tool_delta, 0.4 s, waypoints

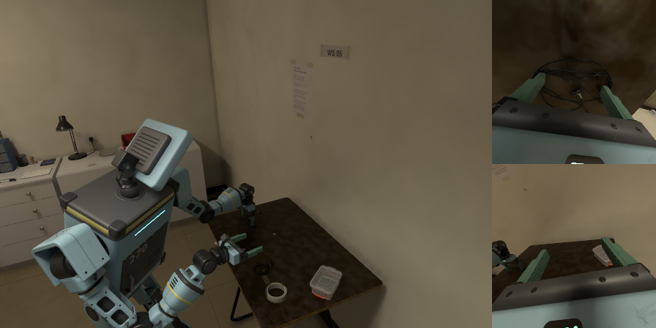R -31 779 1026, 82 8 57, 57 0 -82, 100. L -57 1072 1639, -2 100 0, -46 -1 89, 105. Camera 1084, -3 39 92, 100 7 0

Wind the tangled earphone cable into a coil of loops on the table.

R499501501500500500500 L501492506500501556505
